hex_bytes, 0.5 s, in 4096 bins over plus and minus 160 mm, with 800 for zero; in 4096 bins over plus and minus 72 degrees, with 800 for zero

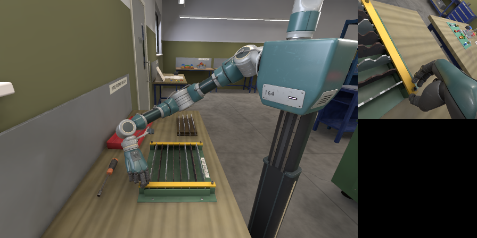R -142 493 527, -1 100 1, 55 2 -83, 22, tips 15 28 124, 24 65 125, 6 65 125, -10 40 66, -22 39 59. Base. Camera 553, 1 38 93, 100 -2 0

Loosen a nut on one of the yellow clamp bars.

80780980F80C807D8EC54800800800800800800800800800800800800800800800800800800
